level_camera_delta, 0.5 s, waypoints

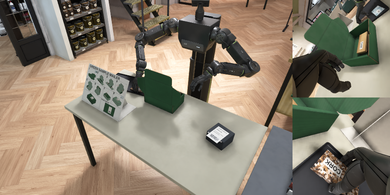R -107 1004 1388, 0 100 0, -43 0 -91, 57, tips 13 3 104, 18 73 106, 3 74 105, -11 75 102, -23 69 91. L 302 860 1159, -17 97 -19, 98 18 5, 35, tips 12 -15 104, 18 -63 105, 3 -63 105, -11 -64 102, -23 -66 92. Base. Camera 1023, -3 62 78, 100 5 0

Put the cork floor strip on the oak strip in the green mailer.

R500446500500500500481t502533495i499483498m501488498r500496500l500500500 L500500500500500500501t500500501i500499500m500500500r500500500l500500500 B500500500
